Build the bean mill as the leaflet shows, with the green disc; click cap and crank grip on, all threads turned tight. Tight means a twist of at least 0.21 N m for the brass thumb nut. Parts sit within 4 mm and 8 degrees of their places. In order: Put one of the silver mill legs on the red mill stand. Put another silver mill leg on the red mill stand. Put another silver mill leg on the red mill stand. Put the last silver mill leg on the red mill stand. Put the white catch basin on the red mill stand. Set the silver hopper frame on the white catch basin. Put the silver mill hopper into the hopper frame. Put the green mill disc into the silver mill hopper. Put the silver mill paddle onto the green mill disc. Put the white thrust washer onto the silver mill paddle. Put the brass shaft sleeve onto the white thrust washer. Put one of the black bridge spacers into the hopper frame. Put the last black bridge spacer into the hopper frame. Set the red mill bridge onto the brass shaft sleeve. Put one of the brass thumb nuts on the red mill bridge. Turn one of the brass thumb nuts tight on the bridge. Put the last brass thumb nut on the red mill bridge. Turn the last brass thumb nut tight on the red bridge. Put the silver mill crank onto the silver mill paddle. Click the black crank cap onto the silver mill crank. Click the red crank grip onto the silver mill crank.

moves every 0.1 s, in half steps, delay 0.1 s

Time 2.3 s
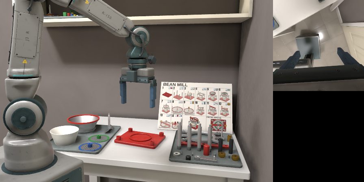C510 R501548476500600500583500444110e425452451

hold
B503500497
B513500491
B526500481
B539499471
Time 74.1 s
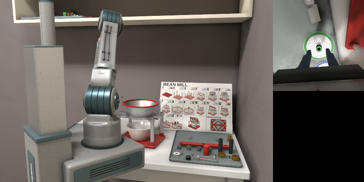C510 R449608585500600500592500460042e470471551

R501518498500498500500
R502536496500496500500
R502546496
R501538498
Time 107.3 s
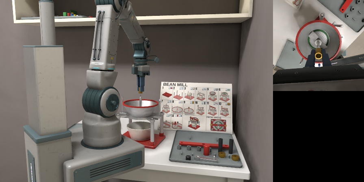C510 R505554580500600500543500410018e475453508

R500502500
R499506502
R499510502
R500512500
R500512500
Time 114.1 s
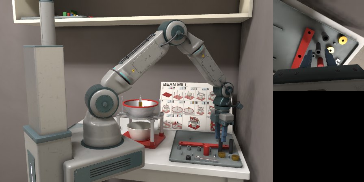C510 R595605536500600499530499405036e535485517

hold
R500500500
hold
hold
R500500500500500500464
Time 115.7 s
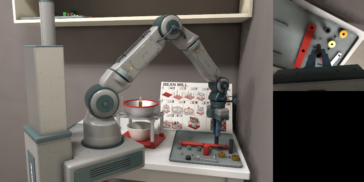C510 R588597538500600500525500403016e527477517

R398434530499518502500
R398434530499518502500
R398434530499520502500
R399432528499520502500
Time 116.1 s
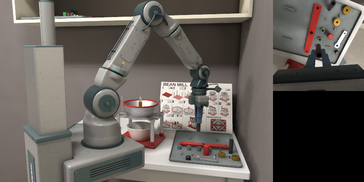C510 R568583545500600499513499401016e509465517

R401434529499520502500
R400434531500518500500
R398434530500518500500
R398434530501520503500
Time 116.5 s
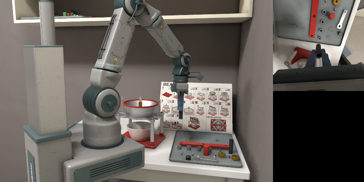C510 R548570551500600499499499400016e491457512

R399436532501520503500
R399440537499520502500
R398446543500518500500
R397456549499520502500
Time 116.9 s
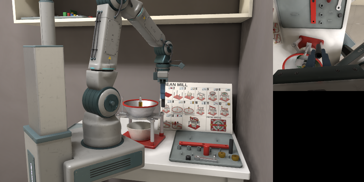C510 R528557557500600499486499401016e476453503

R397466558499520502500
R397474565499520502500
R398482568502518501500
R401486572502518501500
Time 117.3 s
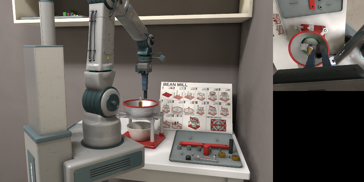C510 R508549568500600499472499404016e469452500

R403490575502518501500
R407496577499516502500
R423506568500512500500
R444512554
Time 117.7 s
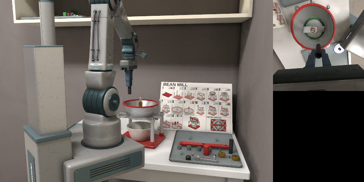C510 R488547583500600499461499408016e470452505

R470510531502504501500
hold
hold
hold
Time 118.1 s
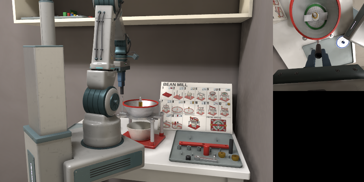C510 R480549591500600499458499409016e471453512

hold
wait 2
R500502500
R500508500
R500512500
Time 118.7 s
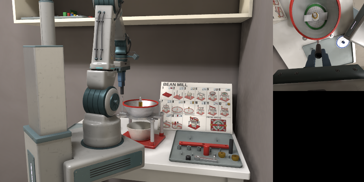C510 R480549591499600499458499409016e471453511

R502512501
R502512501
R502512501
R500512500
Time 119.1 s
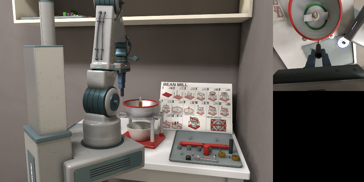C510 R481552591499600499458499409016e472454513

R500512500
R500512500
R500512500
R500512500
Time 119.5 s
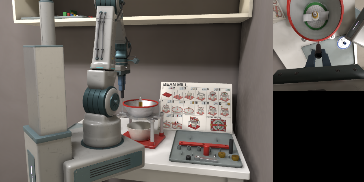C510 R481554591499600499458499409016e472454514

hold
hold
hold
R500506500
R500522500
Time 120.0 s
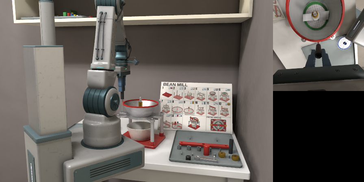C510 R481556591499600499458499409016e473454515

R500538500
R500546500
R500548500
R500550500
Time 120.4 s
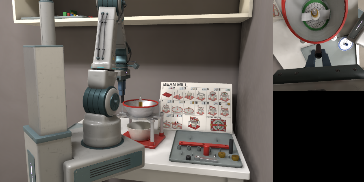C510 R481562591499600499458499409016e474455518

R500546500
R501542498
R500532500
hold
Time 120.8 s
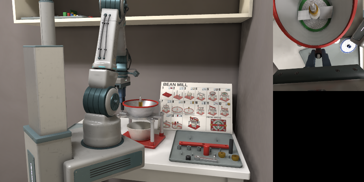C510 R481570591499600499458499409016e476457523

R500504500
hold
hold
R500502500500500500511
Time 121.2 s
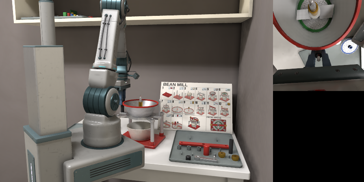C510 R481573591499600499458499409016e477457524

hold
hold
hold
R501490498
R501468498
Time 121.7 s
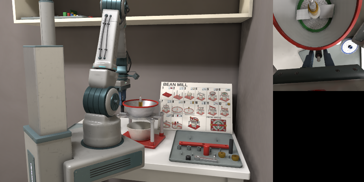C510 R481574591499600499458499409027e477457525

R503444499
R506424497
R525426491
R562452474
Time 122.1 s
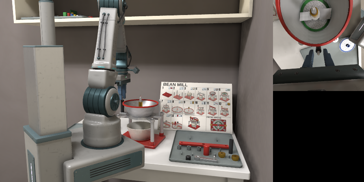C510 R481564591500600500458499409027e475455519

R591480460
R607494453500498500500
R607494453500498500503
R607496453
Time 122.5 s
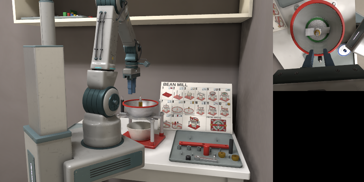C510 R497558584499600500458499409027e475454512

R607500453500500500500
R607506453
R607512453
R607520453
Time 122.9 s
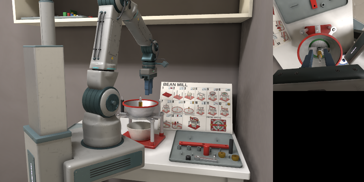C510 R518557574499600500459500409030e478454510

R604528453501498498500
R601536454
R599540455
R598546457
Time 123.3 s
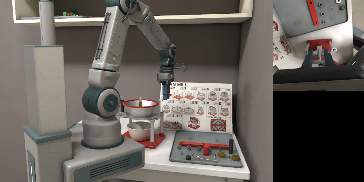C510 R538563565499600500460500409030e487456512

R596550456498498499503
R596550456
R596550456
R596550456
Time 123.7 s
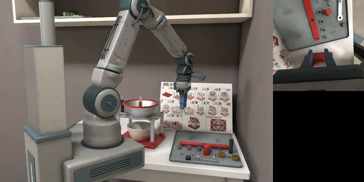C510 R558572556499600500461499408033e500461516

R598550457501500498500
R598548457
R596546456
R596546456501498498500
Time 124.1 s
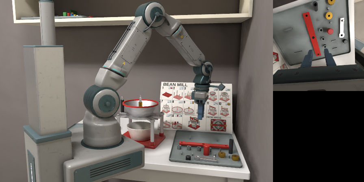C510 R577582547499600500461500408033e514469518

R598548457
R598548457e575562483
R590546462e570562483
R574542471
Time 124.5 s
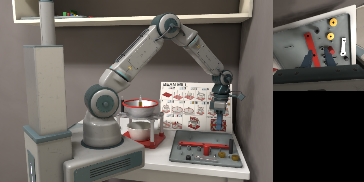C510 R596592538499600500462500408033e530480516

R552534483
R524520493
hold
R500498500
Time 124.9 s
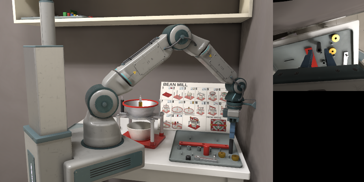C510 R608599534499600500461500408033e538489515

hold
R500500500
hold
hold
